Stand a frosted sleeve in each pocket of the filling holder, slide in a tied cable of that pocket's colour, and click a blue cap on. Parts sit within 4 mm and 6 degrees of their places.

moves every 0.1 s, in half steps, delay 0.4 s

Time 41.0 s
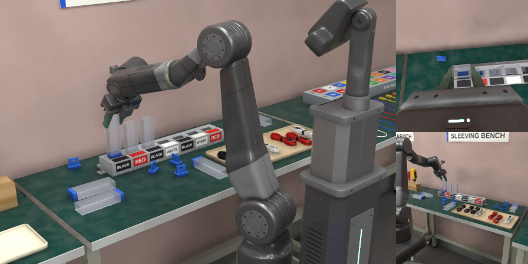C520 R432645663463581545577500564040e515564577

R503508499
hold
hold
R500500500500500500509
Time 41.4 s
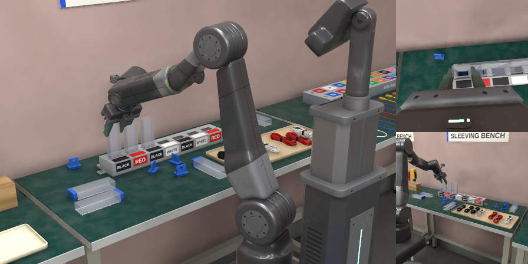C520 R432652663463581545577500564040e513564578

hold
hold
hold
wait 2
R503498499
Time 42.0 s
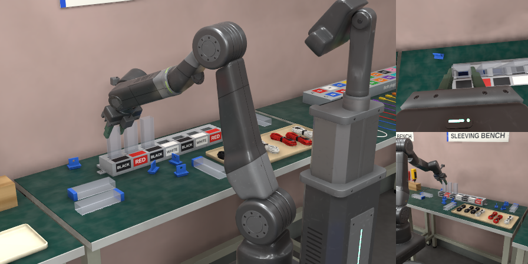C520 R432652663463581545577500564040e513564578

hold
hold
hold
hold
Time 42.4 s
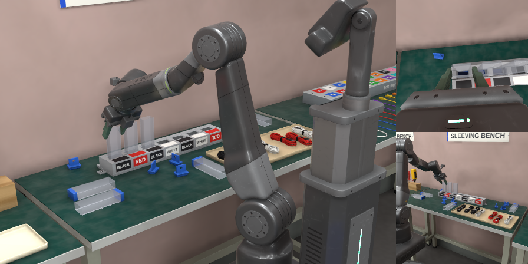C520 R432653663463581545577500564049e512564578

R507478492
R514460484499502502506
R522448478497508509500
R528452480492514516500
